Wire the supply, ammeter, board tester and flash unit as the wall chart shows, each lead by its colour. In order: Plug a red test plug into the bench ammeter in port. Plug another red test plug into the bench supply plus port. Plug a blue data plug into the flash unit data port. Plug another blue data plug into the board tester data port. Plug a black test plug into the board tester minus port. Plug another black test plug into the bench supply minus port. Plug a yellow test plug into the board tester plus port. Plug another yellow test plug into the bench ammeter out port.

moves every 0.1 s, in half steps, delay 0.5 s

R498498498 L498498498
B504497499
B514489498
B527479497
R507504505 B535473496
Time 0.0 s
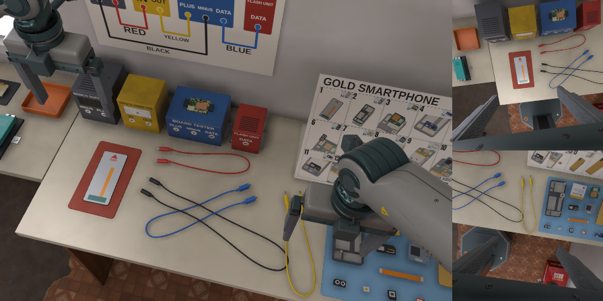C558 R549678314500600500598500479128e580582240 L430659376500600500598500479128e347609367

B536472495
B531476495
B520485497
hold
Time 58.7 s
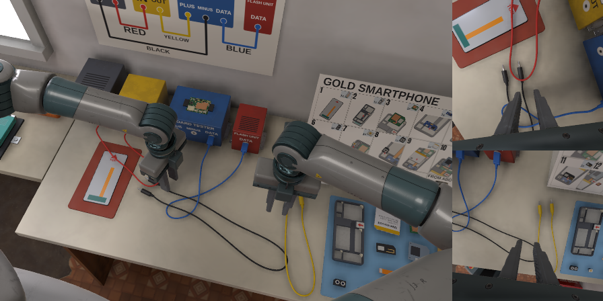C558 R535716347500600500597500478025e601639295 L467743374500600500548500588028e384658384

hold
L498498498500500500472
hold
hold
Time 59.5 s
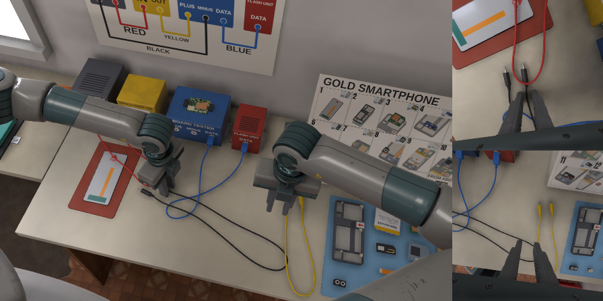C558 R535716347500600500597500478025e601639295 L466747374500600499548501588003e384661383

L528482504502500500500
L544482507
L557488510
L559496510
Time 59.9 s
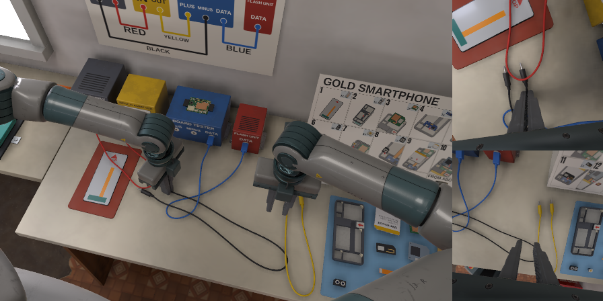C558 R535716347500600500597500478025e601639295 L466747374500600499548501588003e384660383

L545506509
L528510506
L511508502
hold
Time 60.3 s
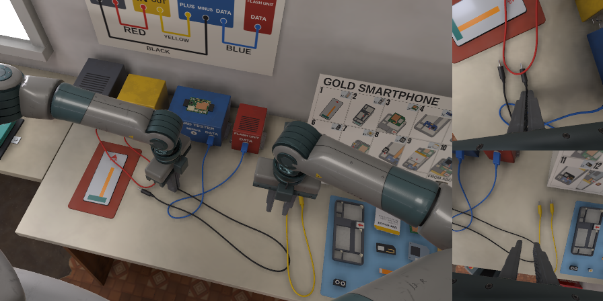C558 R535716347500600500597500478025e601639295 L474744375500600500548500588003e391659383

hold
hold
L498498500500500500522
hold
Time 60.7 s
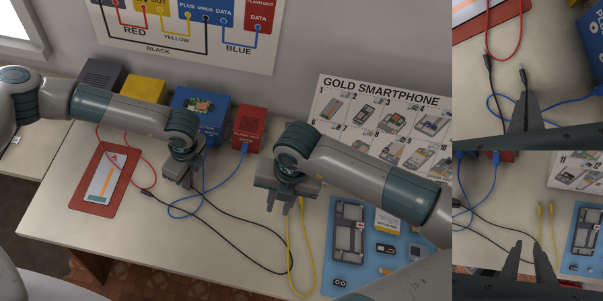C558 R535716347500600500597500478025e601639295 L480745377499600500548500588003e397660382

hold
hold
hold
L500494498
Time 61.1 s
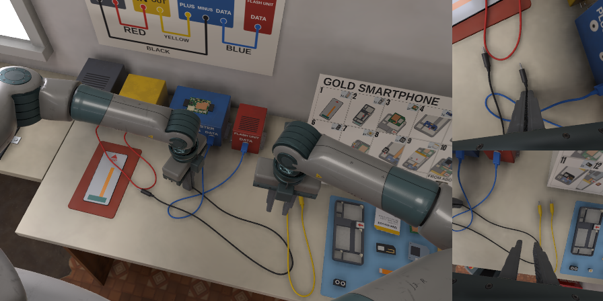C558 R535716347500600500597500478025e601639295 L480745377500600500548500588020e397660382

L500488498
L498466498
L495446495500498500500
L479434480500488500500
L461438461500480500500
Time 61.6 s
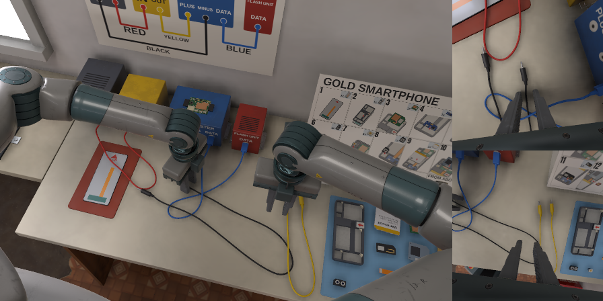C558 R535716347500600500597500478025e601639295 L480745377500600500548500588025e398660382

L448454450500474500500
L448470450500472500500
L464484465498480500500
hold
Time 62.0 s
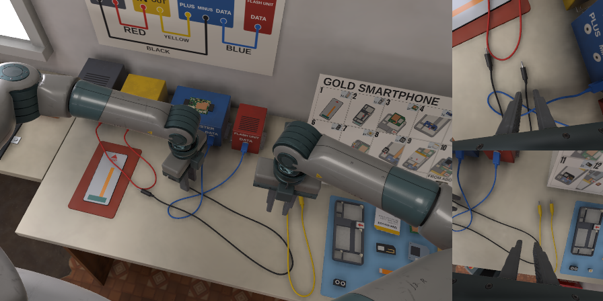C558 R535716347500600500597500478025e601639295 L480739376500600500547500588025e396656384

hold
hold
hold
L498506509500504500500
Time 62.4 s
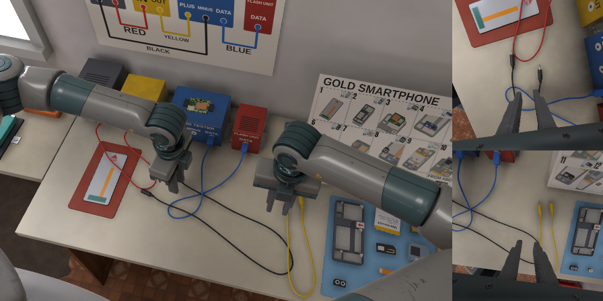C558 R535716347500600500597500478025e601639295 L472731368500600501533499595025e389654385

L497514523500506500500
L498528546500512500500
L499538560502516500500
L497544562502516498500
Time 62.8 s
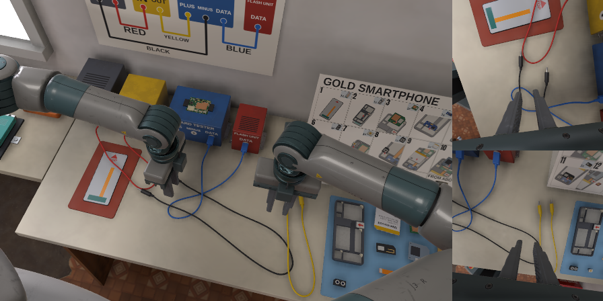C558 R535716347500600500597500478025e601639295 L471731367500600500530500595025e388654385

L497544552502514498500
L497542533500510500500
L498536517
L499528504
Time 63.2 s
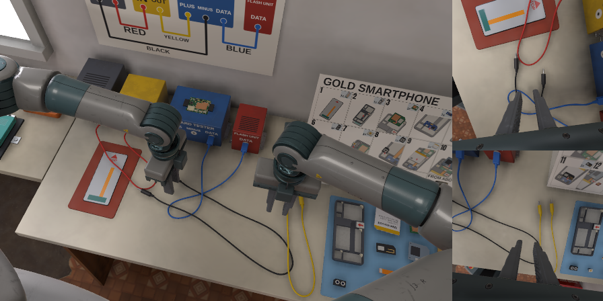C558 R535716347500600500597500478025e601639295 L471734373499600500535501594025e388656384

L498520500
hold
L498504498
hold
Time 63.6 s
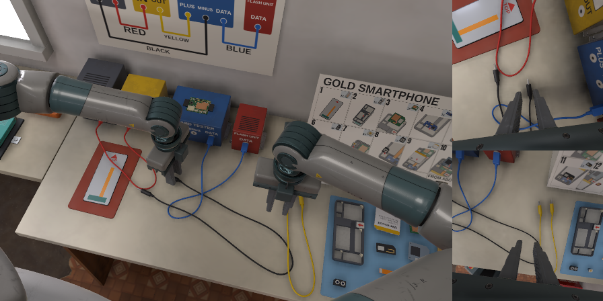C558 R535716347500600500597500478025e601639295 L471744382499600499543501590025e388659383

hold
hold
L498498498500500498475
hold
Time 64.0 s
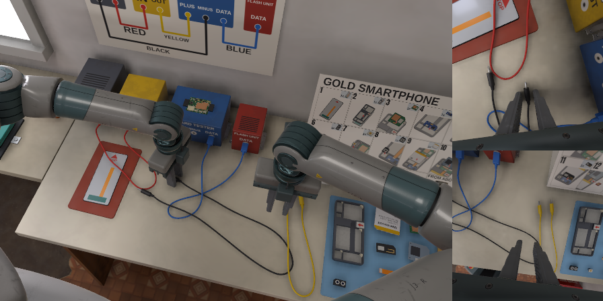C558 R535716347500600500597500478025e601639295 L471746382499600500543501590025e388660383

hold
hold
L500496500
L500486502502502500500
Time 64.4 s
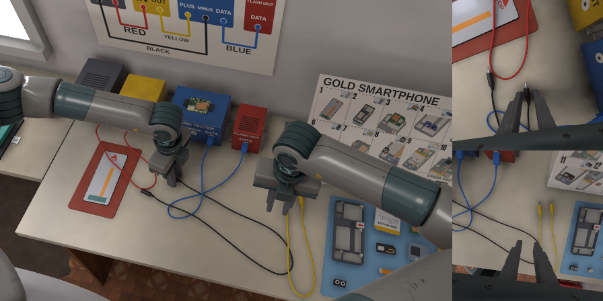C558 R535716347500600500597500478025e601639295 L471747382500600500543500590011e388661383

L501470506502508500500
L505442513500524500500
L509422523500544500500
L513424530500568500500
L513444534500586502500
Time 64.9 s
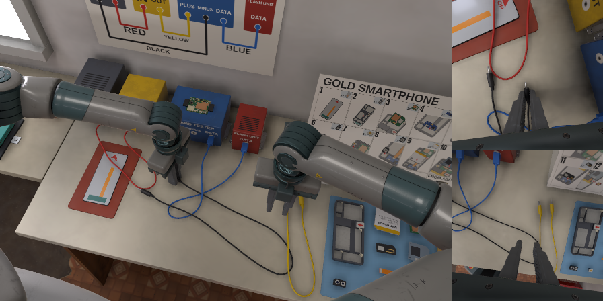C558 R535716347500600500597500478025e601639295 L471746382500600500543500590011e388660383

L514470538500598502500
L516488537500604500500
L516502537500604500500
L517508539502598498500
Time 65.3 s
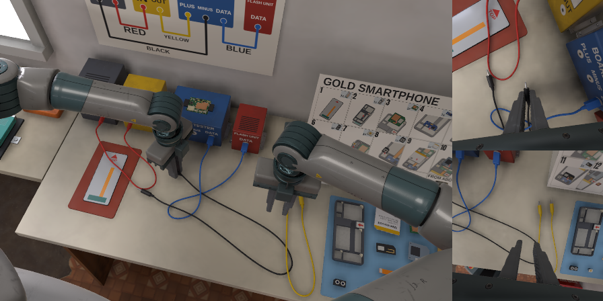C558 R535716347500600500597500478025e601639295 L472736385501600500560499580011e388652385

L518516543502578498500
L518524543502556500500
L515526540502536500500
L511522532502522500500
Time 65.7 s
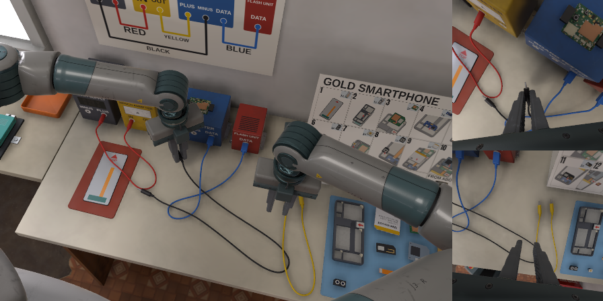C558 R535716347500600500597500478025e601639295 L476731392500600500595500531011e393647386

L506512519
hold
hold
hold
